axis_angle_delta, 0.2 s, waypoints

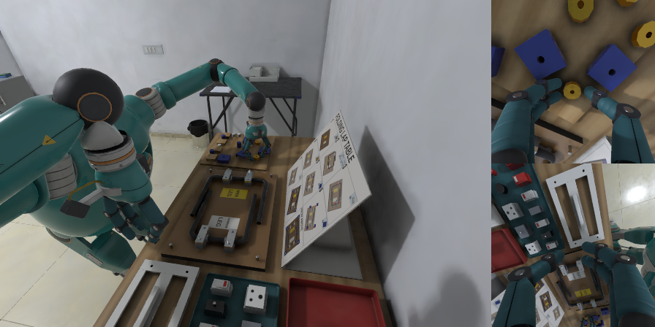R 406 -345 238, 0 0 -100, -97 25 0, 26, tips 0 -22 145, 12 21 147, -12 20 147. L 507 268 28, 0 1 -100, 86 51 0, 34, tips 0 26 145, 12 -25 146, -12 -25 146. Base. Camera 647 -591 563, -18 82 -55, 98 19 -4

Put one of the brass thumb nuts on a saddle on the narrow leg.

right position: 0.0 0.0 0.0; gripper: 2.6; thumb: 0.0 0.0 0.0; index: 0.0 0.0 0.0; middle: 0.0 0.0 0.0
left position: 0.0 0.0 0.0; gripper: 2.5; thumb: 0.0 -0.4 0.0; index: 0.0 0.5 0.0; middle: 0.0 0.4 0.0
base: 0.0 0.0 0.0
